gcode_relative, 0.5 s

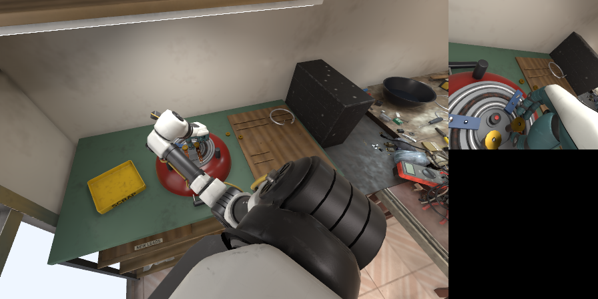R 448 -384 146, 1 0 -100, 7 -100 0, 28, tips 15 25 125, 24 68 125, 7 68 125, -10 40 66, -22 39 60. Base. Head -51 51. Camera 39 -62 732, 40 -49 -78, -78 -63 0

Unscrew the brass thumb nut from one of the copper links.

G91 G1 X0.3 Y-0.2 Z-1.7 A0.1 B0.4 C-13.2 S28.5
